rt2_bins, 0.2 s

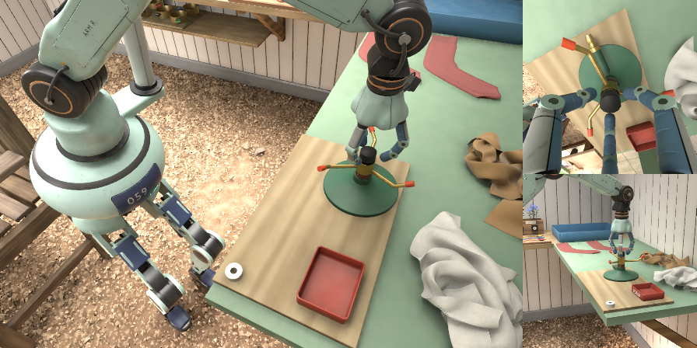R 518 257 943, 0 0 -100, 71 -70 0, 45, tips 0 -30 146, 27 15 147, -27 16 146. Base. Camera 656 -232 1417, -44 51 -74, 80 60 -6

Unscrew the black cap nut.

0 128 128 128 128 126 37 173 128 128 128 128 128 128 128 128 128 128 128 128
